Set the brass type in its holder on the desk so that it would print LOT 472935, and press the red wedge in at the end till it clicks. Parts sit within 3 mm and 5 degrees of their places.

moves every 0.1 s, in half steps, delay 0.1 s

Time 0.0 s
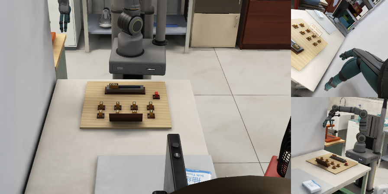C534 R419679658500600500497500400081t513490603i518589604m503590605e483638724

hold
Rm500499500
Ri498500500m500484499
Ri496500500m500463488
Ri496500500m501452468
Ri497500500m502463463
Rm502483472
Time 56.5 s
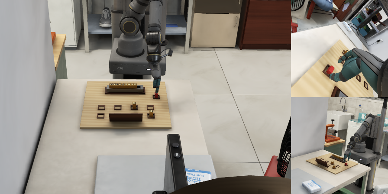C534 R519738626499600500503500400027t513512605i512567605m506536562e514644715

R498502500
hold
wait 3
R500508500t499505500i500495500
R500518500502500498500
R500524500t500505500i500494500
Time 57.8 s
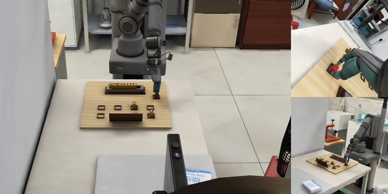C534 R519743626500600501504501400014t513520605i513557606m506536562e513645711

Rt500505500i501494500
Rt500502499i500497499
R498500500t501505498i501494498
Rt501510497i502490496m500500498
Rt501512496i502489496m500500497
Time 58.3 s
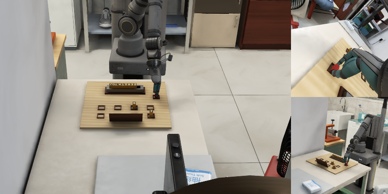C534 R520744626500600501504501400009t512523605i513553606m506536562e512645710

R498496500t501512497
R498484500m500500497
R496466501m500500497
R485442508
R467428517
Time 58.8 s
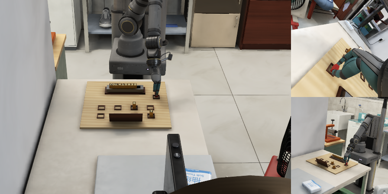C534 R519742626500600501504501400007t513524604i513552605m506536558e513644712

R437438533m500500497
R410462548
R403488553500500500500
R412504550m500501498
R438510536
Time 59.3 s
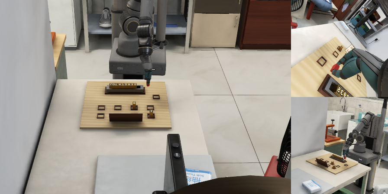C534 R508732632501600500504500400007t513524604i513552605m506537554e504640722

R460510523
R478506511
R489504505
hold
hold
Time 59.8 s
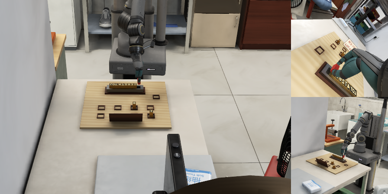C534 R499733637501600500504500400008t513524604i513552605m506538553e498638725

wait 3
R498502500
R498508500
R498516500
R498524498
R498530498500502502500
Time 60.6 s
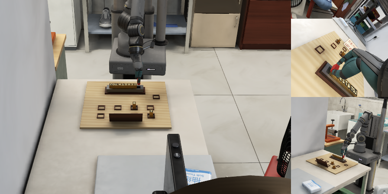C534 R499734637500600500504500400008t513524604i513552605m506538553e497638724

R498530500
R498526500
R500520500
hold
R500506498
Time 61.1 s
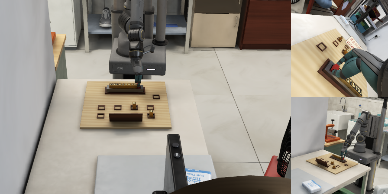C534 R499740637499600500503500400008t513524604i513552605m506538553e494638719

hold
hold
Rt502511497
hold
hold
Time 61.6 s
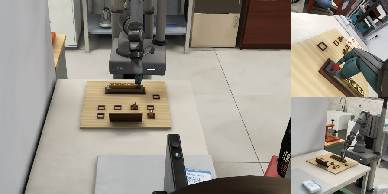C534 R499741637499600500503500400008t513524604i513552605m506538553e494638718

R498502500t501506499i501495499
R498504500t499500500i500500501
Rt500499500i500501500
Rt500498500i500501500
Rt500498500i500502499
